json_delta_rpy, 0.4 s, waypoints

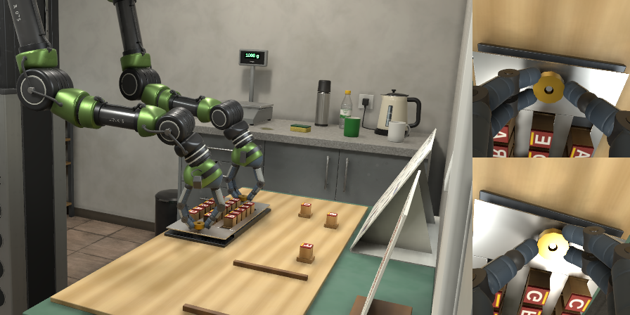R 564 -138 53, -3 -1 -100, -93 -38 3, 21, tips 0 -20 145, 12 18 147, -12 18 147. L 564 142 54, -3 0 -100, 100 5 -3, 21, tips 0 19 145, 12 -18 147, -12 -20 147. Base. Camera 1074 -1175 442, -37 91 -19, 92 39 5

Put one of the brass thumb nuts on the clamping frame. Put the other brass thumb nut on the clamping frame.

{"right": {"position": {"x": -0.4, "y": 1.8, "z": 8.5}, "rotation": {"roll": 0.0, "pitch": -0.1, "yaw": 52.0}, "grip": 0.26, "thumb": {"thumb_x": 0.0, "thumb_y": -6.4, "thumb_z": -0.4}, "index": {"index_x": 0.0, "index_y": 7.2, "index_z": -1.2}, "middle": {"middle_x": 0.0, "middle_y": 8.3, "middle_z": -0.9}}, "left": {"position": {"x": -0.3, "y": 1.9, "z": 8.1}, "rotation": {"roll": -0.2, "pitch": 0.2, "yaw": 51.9}, "grip": 0.26, "thumb": {"thumb_x": 0.0, "thumb_y": 6.6, "thumb_z": -0.3}, "index": {"index_x": 0.0, "index_y": -7.4, "index_z": -0.2}, "middle": {"middle_x": 0.0, "middle_y": -5.5, "middle_z": -0.2}}, "base": {"forward": 0.9, "left": 0.0, "turn_left": 0.0}}
